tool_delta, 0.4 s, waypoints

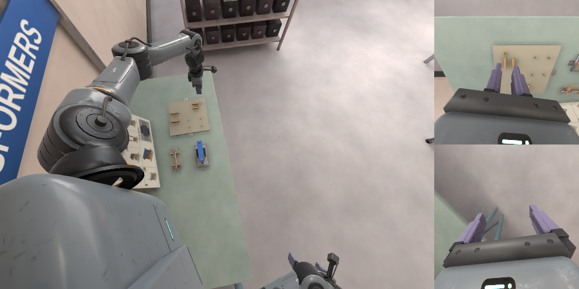R 341 781 -192, 9 97 21, 94 -2 -33, 94. L -101 774 636, 0 100 0, -2 0 -100, 24. Base. Head 62 69. Camera 923, 0 93 36, 100 0 0

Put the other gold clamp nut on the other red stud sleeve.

R500500500 L499494510501500498500 B500500500 E499500
